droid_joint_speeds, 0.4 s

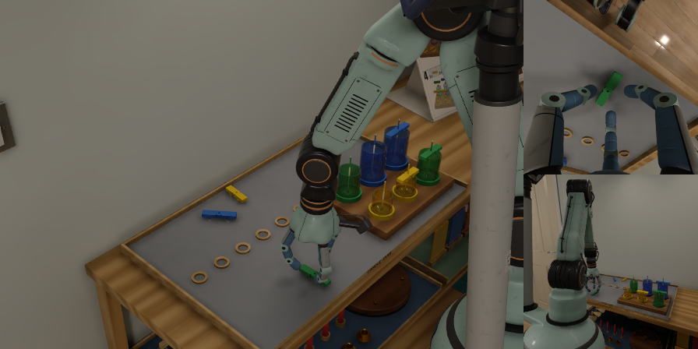R joints -24 13 136 -10 23 -59, 283 135 51, 1 0 -100, -4 100 0, 46, tips 0 -31 146, 26 16 146, -26 16 146. Torso joints 246. Base. Camera -315 882 948, 57 -58 -58, -72 -70 -1

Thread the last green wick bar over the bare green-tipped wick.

[0.01, 0.10, 0.02, -0.05, -0.12, 0.09, 0.75, 0.000, 0.014, 0.000, -0.015, -0.009, 0.000, 0.010, -0.007, 0.000, 0.000, 0.000, 0.000, 0.000]
